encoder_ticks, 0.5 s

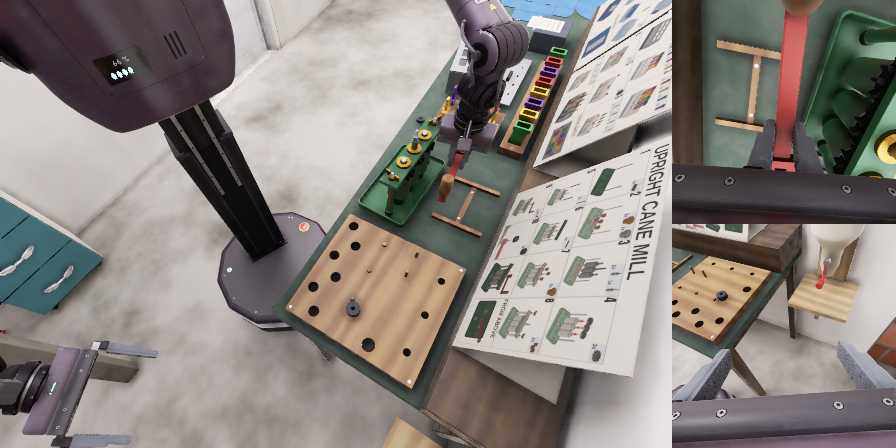R joints 49 86 -88 106 -10 23 55, 461 -283 213, 47 67 -57, 82 -57 0, 110. L joints 27 85 -54 93 -63 -7 37, 358 503 139, 1 1 -100, -85 -52 -1, 17. Torso joints 832. Base. Camera 680 18 766, -47 20 -86, 53 84 -9
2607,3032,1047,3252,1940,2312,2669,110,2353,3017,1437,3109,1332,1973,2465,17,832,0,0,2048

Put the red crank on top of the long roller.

2607,3032,1047,3252,1939,2312,2669,110,2363,3195,1449,3409,1323,2009,2703,8,832,0,0,2048
